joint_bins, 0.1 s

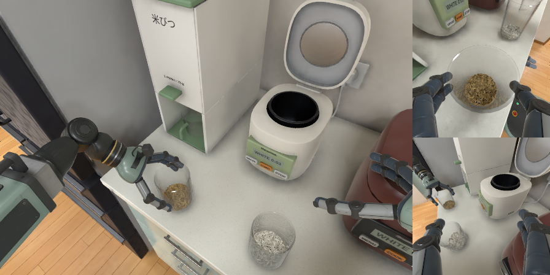R joints 22 98 180 59 -96 7, 671 -202 236, 29 80 -52, 93 -36 -3, 126, tips 0 -75 146, 12 74 147, -12 74 147. L joints 17 85 18 45 -78 5, 551 147 69, 34 -62 -71, -87 -49 0, 102, tips 0 60 146, 12 -59 147, -12 -59 147. Torso joints 621. Camera 338 -159 637, 51 43 -74, 59 -80 -6

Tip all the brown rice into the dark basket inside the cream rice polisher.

128 128 128 128 128 128 255 128 128 128 128 128 128 128 128 128 128 128 128 128 128 128 179 128 139 127 128 119 127 128 119 127 128
